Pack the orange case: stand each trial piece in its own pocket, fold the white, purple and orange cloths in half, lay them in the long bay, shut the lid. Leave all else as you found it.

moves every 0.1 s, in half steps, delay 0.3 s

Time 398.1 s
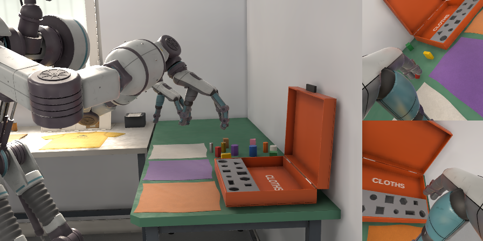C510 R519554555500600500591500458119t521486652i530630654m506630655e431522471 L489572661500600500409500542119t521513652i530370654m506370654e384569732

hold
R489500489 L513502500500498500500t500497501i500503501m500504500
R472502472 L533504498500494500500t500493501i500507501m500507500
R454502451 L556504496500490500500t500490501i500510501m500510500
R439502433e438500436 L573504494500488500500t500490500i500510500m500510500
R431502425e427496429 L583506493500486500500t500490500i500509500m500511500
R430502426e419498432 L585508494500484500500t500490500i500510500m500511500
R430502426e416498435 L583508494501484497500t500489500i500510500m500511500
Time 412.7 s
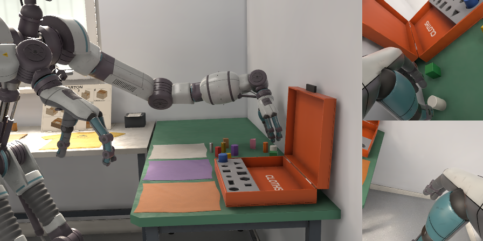C510 R443556477500600500591500459119t521486652i530630654m506630655e318499430 L595591650521598501492501600039t522472654i530412655m505412655e478547698

L503530497
L501544497
L502548499
L500544500
L500528500
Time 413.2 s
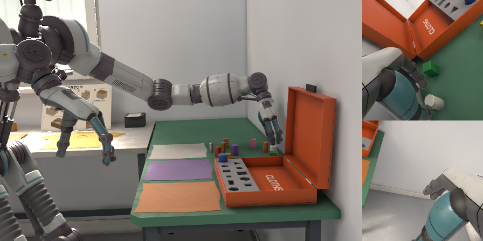C510 R443556477500600500591500459119t521486652i530630654m506630655e318499430 L595595650521598501492500600039t522472654i530412655m505412655e478548697

L500512500
hold
hold
Lt500496499i500504499m500503499
Lt500493499i500507499m500506499
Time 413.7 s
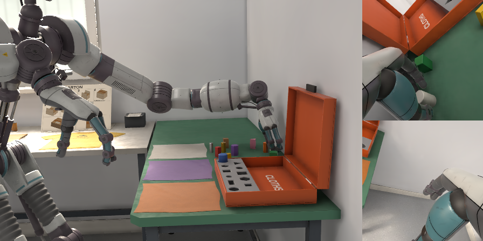C510 R443556477500600500591500459119t521486652i530630654m506630655e318499430 L595603650521598501492500600039t522472654i530412655m505412655e477551695

Lt500494500i500506500
Li500504500m500505500
Lt500497500i500504500m500504500
Lt500496500i500505500m500504500
Lt500495500i500505500m500505500
Lt500501500i500499500m500504500
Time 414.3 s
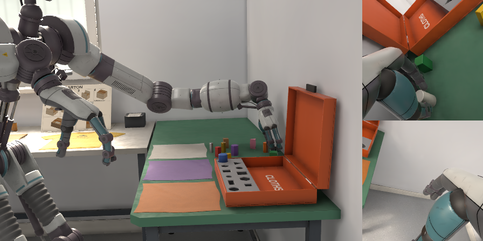C510 R443556477500600500591500459119t521486652i530630654m506630655e318499430 L595603650521598502492500600027t522466653i530419655m505418654e477551695

Lm500505500
Lt500494499i500504499m501500500
Lt500488497i500507498
Lt500491498i500505499
Lm500502499
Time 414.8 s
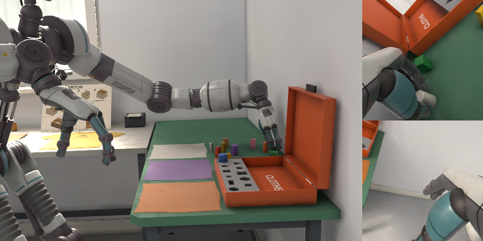C510 R443556477500600500591500459119t521486652i530630654m506630655e318499430 L595603650521598502492500600023t522466654i530421655m505424655e477551695

Lt501492499i500506499
Lt501492498
Lt501491498
Lm500503499
L500498500i499507498
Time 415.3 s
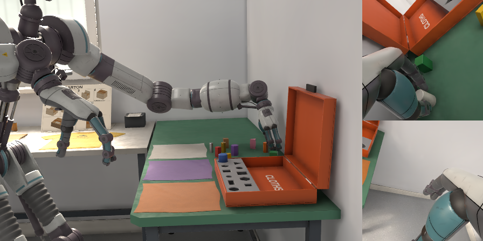C510 R443556477500600500591500459119t521486652i530630654m506630655e318499430 L595602650521598502492500600020t521463653i530423655m506422655e477551695

L500476500
L500448500
L497420497t502490498
L487412488
L468428465501494502500m500503498
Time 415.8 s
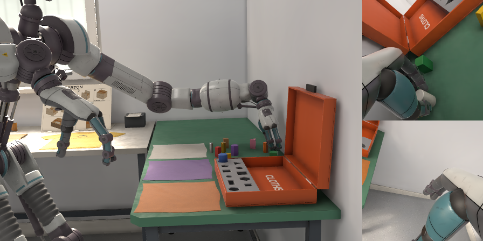C510 R443556477500600500591500459119t521486652i530630654m506630655e318499430 L595601650521598502492500600020t521463653i530423655m506422655e477550695

L451454444501486502500t501489497i500508497
L439478429498482501500
L439486423498484501500
L441494417498486501500
L446496413498486501500
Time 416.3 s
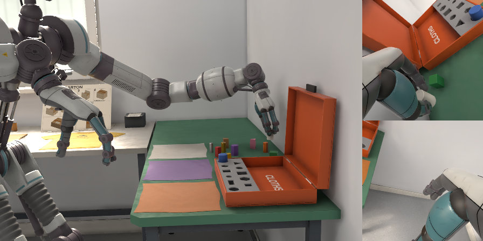C510 R443556477500600500591500459119t521486652i530630654m506630655e318499430 L589582643521598504487499599020t522463654i530423655m506423654e475548701

L454498411498480501500
L460498410498474501500
L461500408498472501500
L462500405497474499500
L465500402497476499500
